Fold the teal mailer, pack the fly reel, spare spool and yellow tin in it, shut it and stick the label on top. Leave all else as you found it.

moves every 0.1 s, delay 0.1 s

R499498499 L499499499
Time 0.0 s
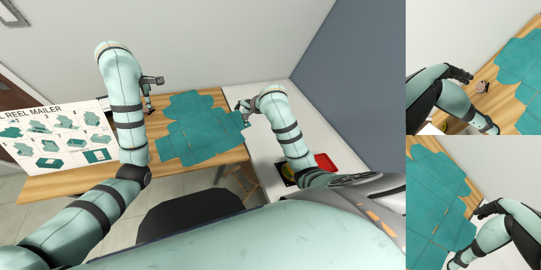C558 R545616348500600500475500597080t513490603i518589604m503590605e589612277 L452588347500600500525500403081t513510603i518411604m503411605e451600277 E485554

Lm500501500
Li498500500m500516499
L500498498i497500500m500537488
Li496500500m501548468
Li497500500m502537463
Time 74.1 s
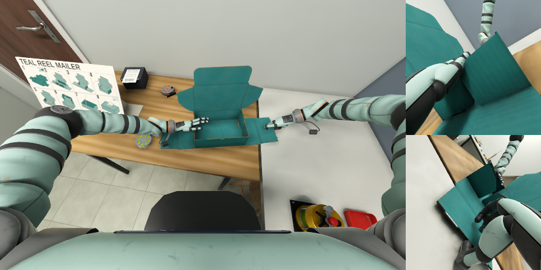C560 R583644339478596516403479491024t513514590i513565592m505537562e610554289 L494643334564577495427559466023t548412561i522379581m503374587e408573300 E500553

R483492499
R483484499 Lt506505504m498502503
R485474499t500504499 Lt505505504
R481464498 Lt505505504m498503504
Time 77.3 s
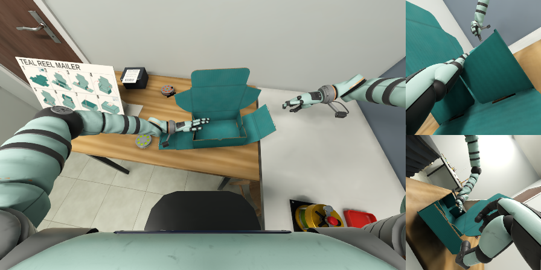C560 R584608339449585513414450487025t514513591i513565592m505537562e617541281 L494643334564577495427559466023t544412562i522379581m504372587e408573300 E500553

R499500501500500500500 Lt503503503
Rt499500500
R498499501t500499502i500503503m500500502 Lt502502503m497502502
Rt500494509i500509510m499503516
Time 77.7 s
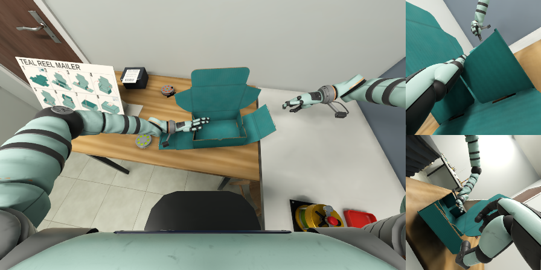C560 R584608339449585513414450487025t514513591i513565592m505537562e617542281 L494643334564577495427559466023t541411562i522379581m503371585e408573300 E500553

Rt501485513i502518513m498520535 Lt502502503m498503504
Rt500480510i504519509m498539539 Lt501502503
Rt500482504i504511503m499550527 Lm498502503
Rt499490500m500533510 Lt501502503m498502503
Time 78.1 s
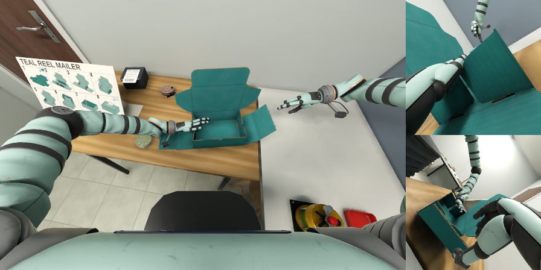C560 R584608339449585513414450487054t514500603i515583605m504551595e617541281 L494643334564577495427559466023t541411561i522379581m503371585e408573300 E500553

Ri501503500m500518501 Lt501502503
Rt499498500m500508500
R499500501t499503501i501500501m500499500 Lt501502503m497502503
R506508502t500511501i500488501m500491500
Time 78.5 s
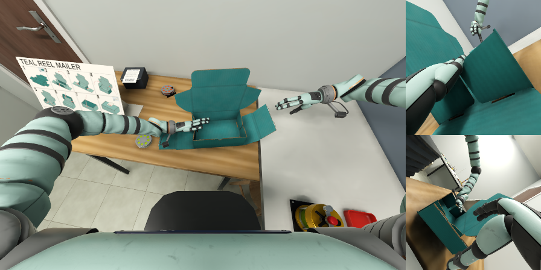C560 R584608339449585513414450487080t513490603i517589604m503586605e617542282 L494643334564577496427559466023t541410561i522379581m504371585e408573300 E500553

R515521503t500512501i500485501m500489500
R512536502t500511501m500488500e489528513 Lt502503503m497502502
R500548502t500508501i500497500m500495500 Lm497503503
R489547501500499499500t500505499i500496500m500495500 Lt502503504m497504504
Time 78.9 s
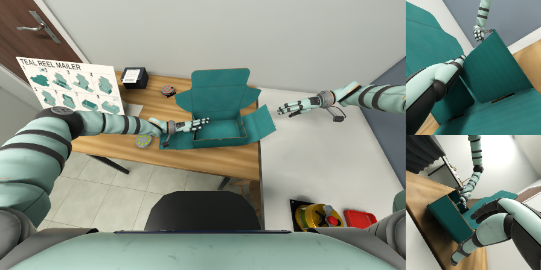C560 R589617340449585513414450487063t512500605i517575605m503577606e614549285 L494643335564577496427559467023t540410561i522379581m504370584e408573300 E500553

R483539500t500502498m500497500 Lm497503503
R473516499500499504500t500494499i500499500m500499500 Lm496503503
R462490499499498511500t500505500i500493500m500495499 Lt502502503m496502502
R456478499499498515500t500502500i500499500m500499500 Lm496501501
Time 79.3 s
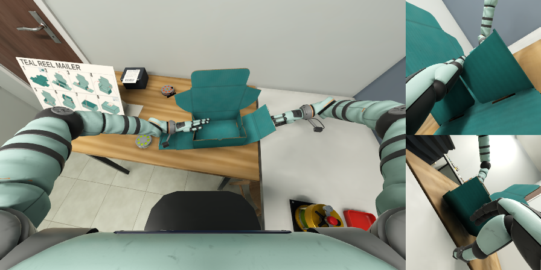C560 R581633339446584512416448485054t513505605i517572605m503572606e609561289 L494643334564577496427559467023t540411562i522379581m504372587e407573300 E500553

R453479498499497517500t500508500i500496500m500498500
R451483498499498512500t500501500i500503500m500502501e495496506 Lt502502502
R451487498499499505500i500502500m500502500 Lm497501500
R456496498 Lm497502500
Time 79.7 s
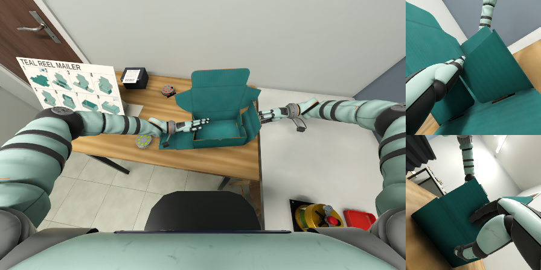C560 R561624339429570509429431483047t513509605i517569606m503570605e608560290 L494643335564577496427559467023t540411563i522379581m504371586e408573300 E500553

R465507498500500499500i501503500 Lt503502502m497502501
R476513499500501497500i501504500 Lm497502500
R485514500500501495500 Lm497503501
R490515500501502491500 Lm497501499
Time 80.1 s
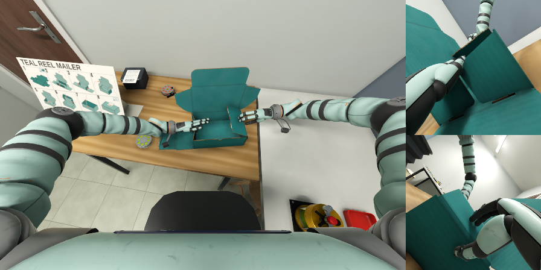C560 R546625338430571508429431484051t513508605i518571605m503572605e606559292 L494644335564577496427560467023t539411562i522379581m504371586e408574300 E500553

R492515499501502487500 Lm497501499
R495515499501502484500m500499500 Lm497501498
R498517499501503484500i500498500 Lt503503503m497499497
R497513499501502488500i500497500 Lm497503502
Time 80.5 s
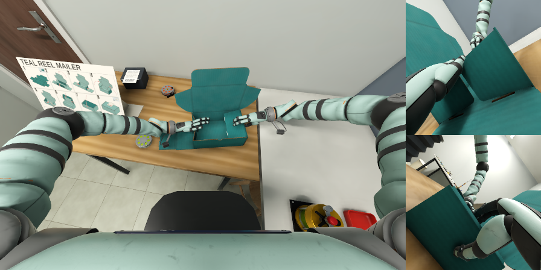C560 R543632337443582511418445485053t513508605i518574605m503572605e605557293 L494644335564577496427559466023t539410561i522379581m503370582e408574300 E500553

R495506498i500496500 Lt505504504m497503504
R495502498i500496500 Lm497504506
Ri500496500 Lm497503506
Rt500501500 Lm497503506
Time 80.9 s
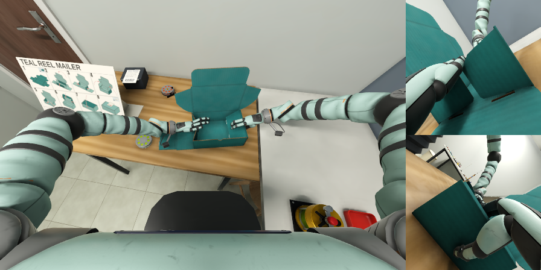C560 R542636336452587513412454486052t512507605i518573605m503572605e605555294 L494644334564577496427559466022t538410561i522379581m504370581e408574300 E500553

Rt501509499i500493500m500497499 Lt505504504
Rt501516498i500489500m500495499 Lt505504504m497504506
R499501501499501496500t502524496i500484499m500492499 L498507498
R498503502498502492500t502526495i500483498m500492499 L498501498500500500500m496506507
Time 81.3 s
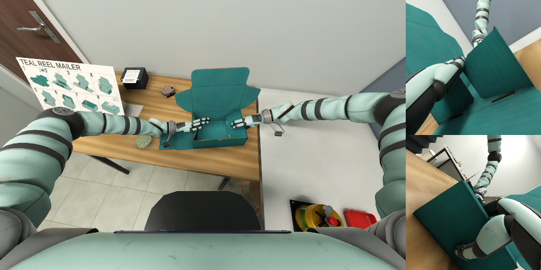C560 R542636336452587513412454486047t512510605i518570605m503569605e604555294 L494644334564577496427559467023t537410562i522379581m504369583e408574300 E500553

R497503501498502490500t503529492i499481496m500489498e491487508 L498499499m496505505
R497502500498501489500t503525492i499483495m500489498
R498502500499501488500t502519493i499485495m500489498 L499500497t502502502m500501502
R500503500499501488500i500488497m500492499 Lt503500501m501500500
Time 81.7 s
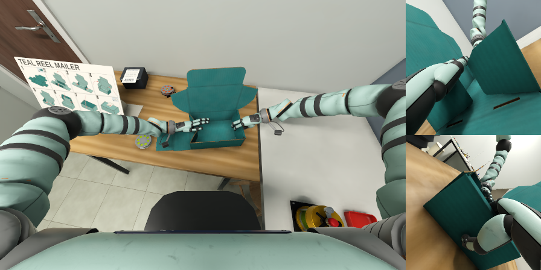C561 R542638336465593511406466490013t513529601i517553603m503558603e602549295 L494643333564577496427559467024t542414565i522379581m500374589e407573298 E500553

R501503500498501488500t502514495i500490498m500494500 Lt504501500m501500500
R500504499497501489500t502513496i500488497m500495500 Lt503500499m502499499
R501505500498501491500t502513496i499487496m500494499 Lt502500498
R503504500t502513495i499485494m501492497 Lm502499498
